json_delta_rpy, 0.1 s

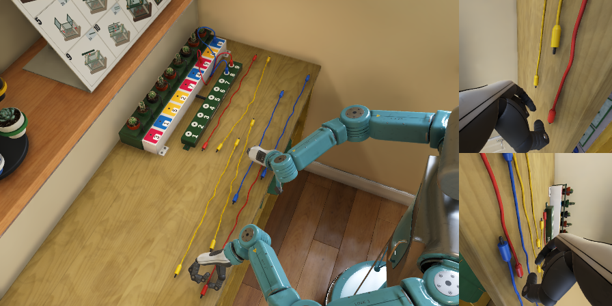R 634 -151 835, -2 -71 -71, 100 -2 0, 11, tips 17 28 107, 18 65 107, 6 43 74. L 629 361 835, -2 71 -71, -100 -3 0, 11, tips 17 -28 106, 18 -65 108, 7 -44 74. Base. Camera 407 686 2035, 23 -53 -81, -92 -40 0

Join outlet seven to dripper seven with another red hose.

{"right": {"position": {"x": 0.3, "y": -1.7, "z": -3.6}, "rotation": {"roll": 0.0, "pitch": 0.0, "yaw": 0.5}, "grip": 0.12}, "left": {"position": {"x": -0.5, "y": 1.3, "z": -5.6}, "rotation": {"roll": 0.1, "pitch": 0.0, "yaw": -0.2}}}
